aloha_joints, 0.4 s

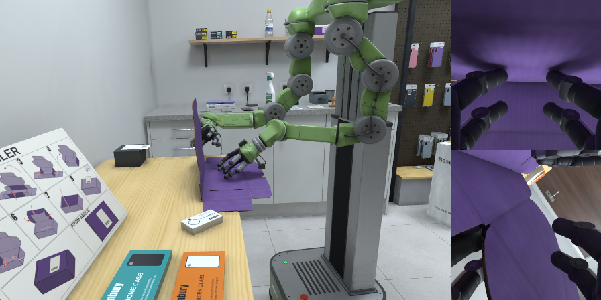R joints 7 -4 35 60 112 -106 -111, 531 -7 115, 17 97 -19, -80 25 55, 53, tips 18 -36 147, 18 33 147, -18 33 146, -18 -33 147. L joints -27 -44 36 100 -14 -50 -43, 466 87 30, 82 -7 -57, 8 100 -1, 35, tips 18 26 147, 18 -25 146, -18 -26 147, -18 26 147. Torso joints 721. Base. Camera 591 1178 404, -12 -96 -26, -99 13 -4
[-0.472, -0.761, 0.630, 1.752, -0.239, -0.878, -0.749, 0.28, 0.018, 0.026, 0.147, 0.018, -0.025, 0.146, -0.018, -0.026, 0.147, -0.018, 0.026, 0.147, 0.127, -0.063, 0.604, 1.044, 1.963, -1.847, -1.939, 0.42, 0.018, -0.036, 0.147, 0.018, 0.033, 0.147, -0.018, 0.033, 0.146, -0.018, -0.033, 0.147, 0.721, 0.000, 0.000, 0.000]

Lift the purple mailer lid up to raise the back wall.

[-0.467, -0.747, 0.613, 1.724, -0.245, -0.861, -0.747, 0.32, 0.020, 0.025, 0.147, 0.018, -0.032, 0.149, -0.018, -0.025, 0.147, -0.018, 0.026, 0.147, 0.134, -0.174, 0.607, 1.185, 1.947, -1.899, -2.175, 0.36, 0.019, -0.028, 0.146, 0.018, 0.033, 0.147, -0.018, 0.033, 0.147, -0.018, -0.033, 0.147, 0.720, 0.000, 0.000, 0.000]
